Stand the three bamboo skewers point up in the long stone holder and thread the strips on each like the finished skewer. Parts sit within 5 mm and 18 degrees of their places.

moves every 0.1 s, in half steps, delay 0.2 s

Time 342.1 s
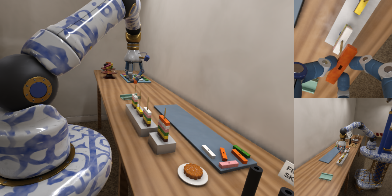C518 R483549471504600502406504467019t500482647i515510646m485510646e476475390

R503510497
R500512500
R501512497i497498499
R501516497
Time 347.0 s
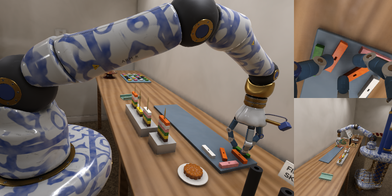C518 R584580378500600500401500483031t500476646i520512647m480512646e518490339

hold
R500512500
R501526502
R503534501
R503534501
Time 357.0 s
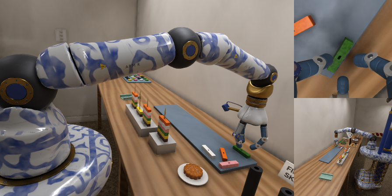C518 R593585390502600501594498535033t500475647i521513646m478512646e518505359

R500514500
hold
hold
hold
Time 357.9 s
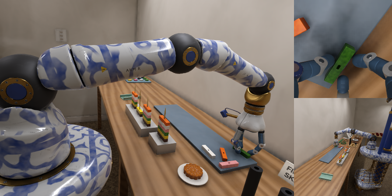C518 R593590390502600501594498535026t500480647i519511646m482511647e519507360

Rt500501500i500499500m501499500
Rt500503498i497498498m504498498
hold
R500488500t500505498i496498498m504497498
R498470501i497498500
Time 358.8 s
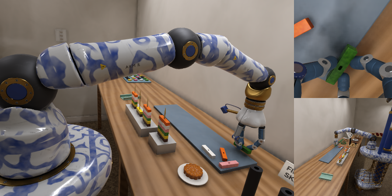C518 R591582391502600501594497535020t500482646i516510646m485510646e515496360

R407448556
R406448559499502503500
R404448559
R404448559i498497499m501496499
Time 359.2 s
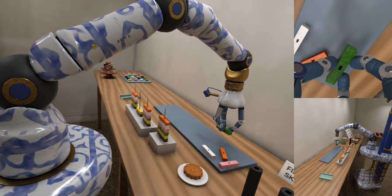C518 R570569404503600501594497535020t500482646i516510646m485510646e502477364

R405448557
R407448558
R406452559499500503500
R404454559499502503500
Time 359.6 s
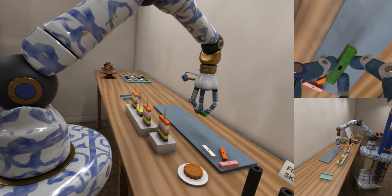C518 R551559415502600501594497535020t500482646i516510646m485509646e489465367

R402462560
R401472562
R399484565
R397494564499502504500i499496499
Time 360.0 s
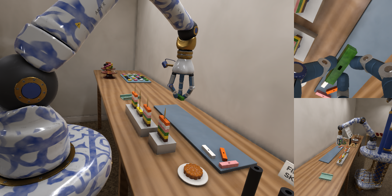C518 R527550430502600500594498534020t500482646i516510646m485509646e477459370

R402498560
R409500557
R426500545
R447500532
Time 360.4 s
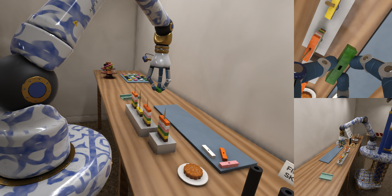C518 R508549441500600500594500533020t500482647i516509646m485509646e470458375

R470500518
hold
hold
hold
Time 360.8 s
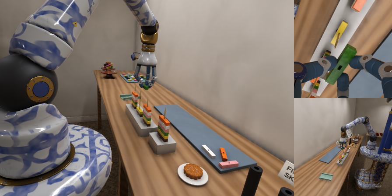C518 R498549447500600500594500533020t500482647i516509646m485509646e467459377

R500500500
R498500501
R490500501501500502500
R480500504
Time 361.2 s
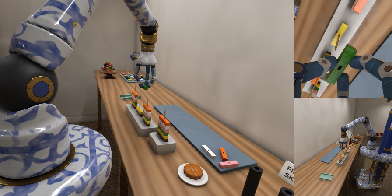C518 R498549447500600500594500533020t500482647i516509646m485509646e467459377

R480504504501500502500
R486508502
R494512502
R498514501
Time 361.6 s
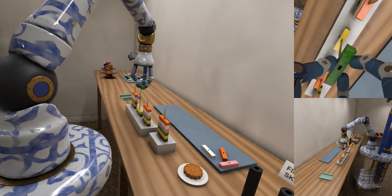C518 R494550448498600500594502533020t500482647i516509646m485509646e466458377

R500516500
R500520500
R502538499
R504560499
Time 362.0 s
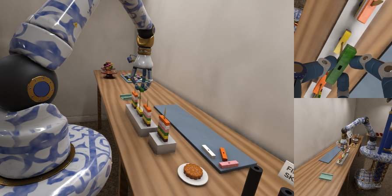C518 R494554448498600500594502533020t500482647i516509646m485509646e467459378

R504576499
R504580499500498500500
R502566499
R502548499
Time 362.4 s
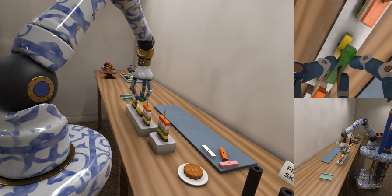C518 R495569448498600500594502533020t500482647i516509646m485509646e469464383

R500526500
hold
hold
hold
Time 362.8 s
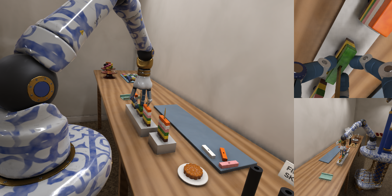C518 R495576448498600500594502534020t500482647i516509646m485509646e471467386

Rt500502499i500499499m501499499
R500500500t500499500i499500500m501500500
R500502500i501500500m499500500
Rt500499500i502501500m498501500
R500498500t500498500i503501500m497501500
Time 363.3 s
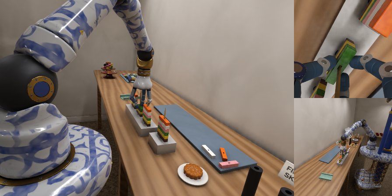C518 R495576448498600500594502534021t500480647i516510646m485509646e471467386

R499490498t500497500i503502500m497501500
R499472498t500495499i504502500m495502500
R502452499500498500500t500496500
R502422499500484500500
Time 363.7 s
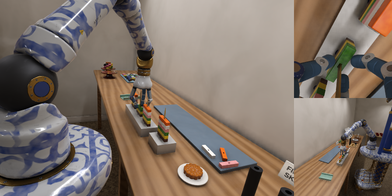C518 R495573448498600500594502534028t500477647i519511646m481511646e470466385

R504398494500470500500
R530402469500458500500i501500501m499501501
R558426441498450501500
R579462421498452501500
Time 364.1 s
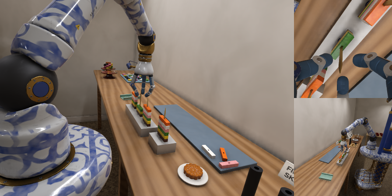C518 R498555446499600500585501552033t500475647i521512646m479512646e469459376

R587492412498456501500
R589512407500458500500
R591522407500456500500
R590532409500456500500
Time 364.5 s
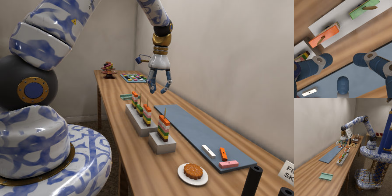C518 R516551427499600500563501578035t500475647i522512647m478513647e475455365

R589542412499458498500
R586546410499458498500
R584548411500458500500
R585548413500458500500
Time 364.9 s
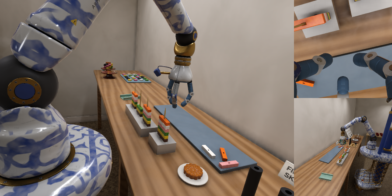C518 R535559408499600500535500594034t500475647i522512647m478513647e485457358

R587548412499456498500
R585546413499456498500
R584546416500458500500
R582546418500460500500
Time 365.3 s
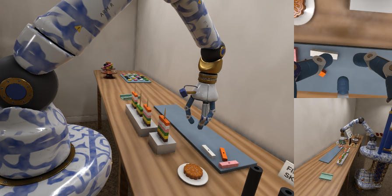C518 R554570389499600500503500600034t500475647i522512647m478513647e497464350

R574542425501464497500
R555530442501472497500
R534518463499482498500
R518508484
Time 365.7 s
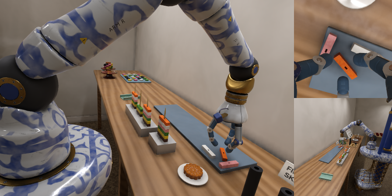C518 R571579372499600501476499597034t500475647i522512647m478513647e508474341

R505502496499498498500
hold
hold
hold
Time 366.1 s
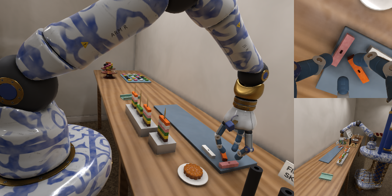C518 R572580371500600500474500596034t500475647i522512647m478513647e509475340

R500512500
R500526500
R500534500
R500536500
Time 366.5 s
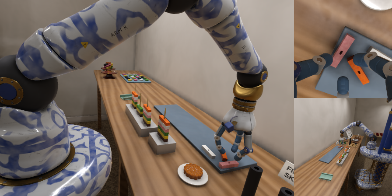C518 R572582371500600500474500597034t500475647i522512647m478513647e510476341

R500532500
R500524500
hold
R500504500
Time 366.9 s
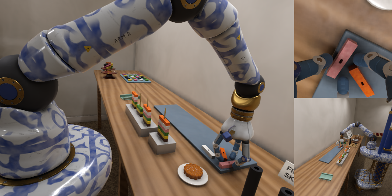C518 R572589371500600500474500597034t500475647i522512647m478513647e512480341

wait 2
Rt500503500i497499500m503498500
Rt500506500i495498500m505497500
Ri495497500
Rt500505500i495497500m505497500
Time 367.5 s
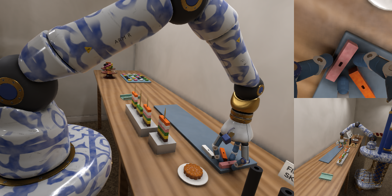C518 R572590371500600500474500597030t500477647i520512647m480512647e512480341

Rt500504498i495497498m504497498
R500500500t500504498i495497498m505497498
R500496500t500505498m505497498
R498478501
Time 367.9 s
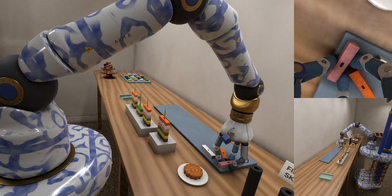C518 R572590371500600500474500597020t500481646i515509646m484509646e512480341

R494460506500496500500m502498499
R471446526500484500500i498497499
R449440550500470500500
R430442567498460501500
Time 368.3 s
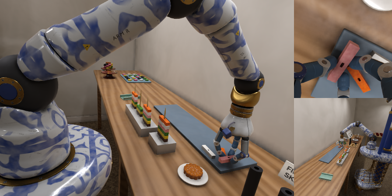C518 R570582374500600500469500595019t500482646i515509646m486509646e509475341

R421448574498454501500
R418448578500452500500
R418448578501452502500
R418450578499452503500
